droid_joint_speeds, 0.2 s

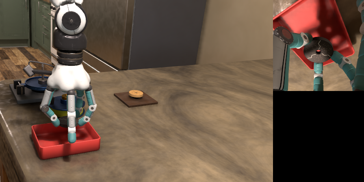R joints 34 31 133 0 16 -21, 364 -201 69, 0 0 -100, 98 -22 0, 45, tips 0 -30 146, 89 -29 145, 17 25 146, -18 25 146, -95 -31 143. Torso joints 865. Base. Camera -58 -788 421, 71 62 -34, 68 -72 10

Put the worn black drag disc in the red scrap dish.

[0.00, 0.04, -0.01, 0.00, -0.03, 0.00, 0.81, 0.000, 0.000, 0.000, 0.000, 0.000, 0.000, 0.000, 0.000, 0.000, 0.000, 0.000, 0.000, 0.000, 0.000, 0.000, 0.000, 0.000, 0.000, 0.00]
